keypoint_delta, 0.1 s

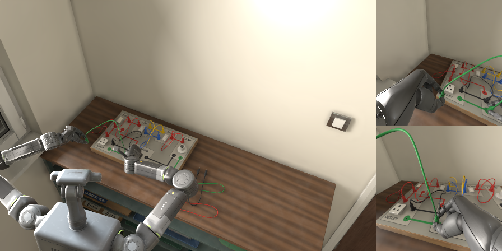R -304 1460 1142, -53 76 38, 50 -9 86, 1, tips 16 35 124, 17 57 125, 7 45 62, -10 43 56, -22 42 51. L -502 1368 1154, 61 78 14, 25 -2 -97, 2, tips 12 -34 124, 16 -57 126, 7 -44 65, -10 -43 58, -22 -41 53. Base. Camera 2364, 1 74 68, 100 -2 0

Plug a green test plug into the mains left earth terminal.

R497507496507500512505501503t500517494i502483493m500500501r500500501l500500500 L500500500499499504501499496t502493498i501506498m500500500r500500500l500500500 B500500500
